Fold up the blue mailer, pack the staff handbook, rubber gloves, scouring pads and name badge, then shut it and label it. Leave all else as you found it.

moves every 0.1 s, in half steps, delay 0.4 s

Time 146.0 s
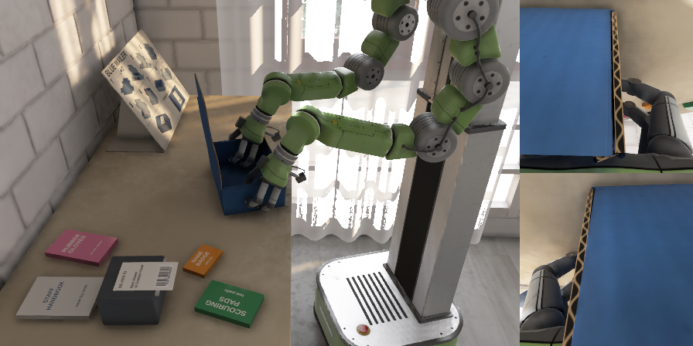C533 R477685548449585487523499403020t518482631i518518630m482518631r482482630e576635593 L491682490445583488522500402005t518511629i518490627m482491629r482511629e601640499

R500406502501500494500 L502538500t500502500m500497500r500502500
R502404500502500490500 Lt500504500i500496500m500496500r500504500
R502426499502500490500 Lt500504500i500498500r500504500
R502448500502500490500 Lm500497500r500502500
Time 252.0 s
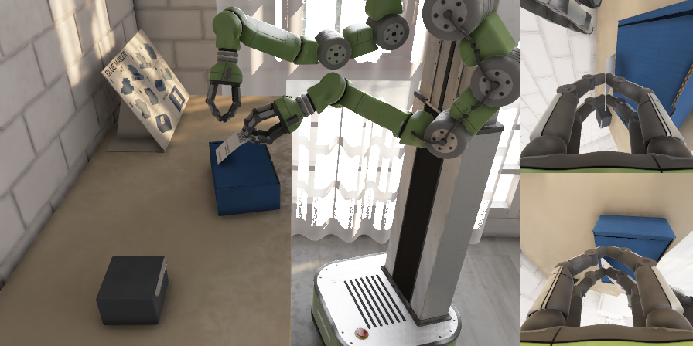C533 R472650543491592461597517516000t519494646i518507646m482506646r482493646e550615585 L490653525410541485540591506000t518503646i518494646m482494645r482504646e608633489

R509520447501498490500 L512518503500500492500
R507522446501498490500 L512516501501500486500
R506530458 L510512501502500482500
R506538475 L508510502505500481500
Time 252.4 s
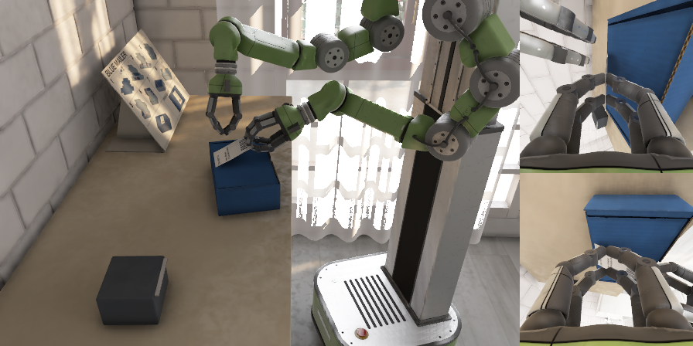C533 R473654533495592462598512516000t519494646i518507646m482506646r482493646e547615581 L492657526410542485541591507000t518503646i518494646m482494645r482504646e609633488

R507542489i500497498 L503506503503500486500
R504538499 L500500502
R501524502500502500500
Rt500511495i500484493m500484492r500516492 L500500500
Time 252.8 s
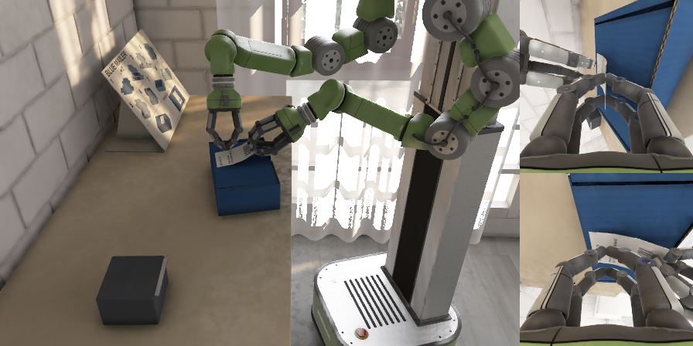C533 R474660524500593462598507517000t519494646i518507646m482506646r482493646e544617577 L494661526416552486551585509000t518503646i518494646m482494645r482504646e608632489

Rt500521488i500471482m500470480r500530480
Rt500527483i500463474m500463472r500537473
Ri500464475
hold
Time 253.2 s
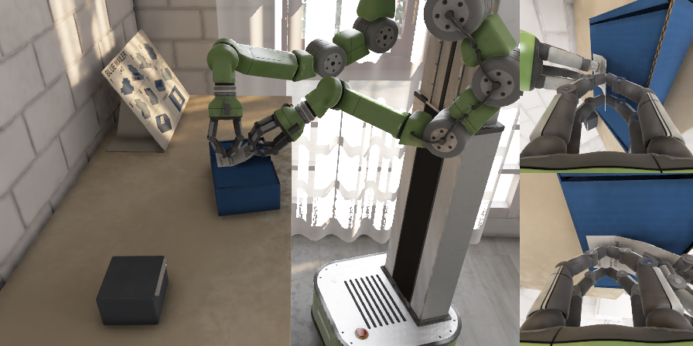C533 R474663523499593462598508516000t518494645i518506645m482505646r482493646e544618577 L494661526417554486553584509000t518503646i518494646m482494645r482504645e607632490

Rr500536474
L498502500
Rt501527484i500463475m500463473r500537474
hold
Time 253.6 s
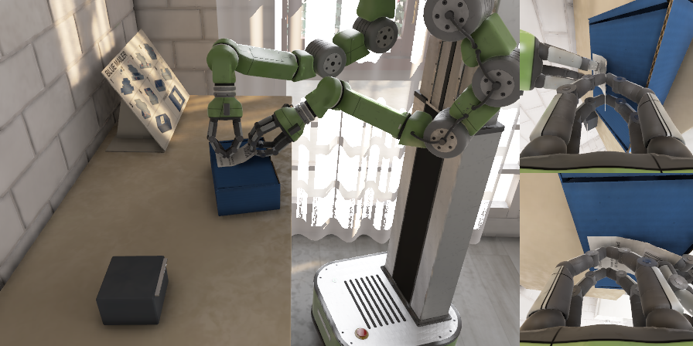C533 R474663523499593462598508516000t518496645i518505644m482504645r482495645e544618577 L494661526417554486553584509000t518503646i518494646m482494645r482504645e608632489

hold
hold
L496498499500500494500t500485492i500524486m500522488r500479488
L496494499501500488500t500499499i500503499m500502499r500498499
